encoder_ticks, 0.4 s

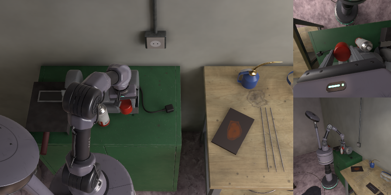R joints 33 19 120 -13 48 -37, 350 -209 229, 0 -1 -100, 14 99 -1, 59. Torso joints 289. Camera -443 -192 1763, 47 -7 -88, -22 -98 -4
2421,2262,3413,1897,2593,1631,59,289

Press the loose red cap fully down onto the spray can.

2266,2266,3421,1912,2581,1781,58,289
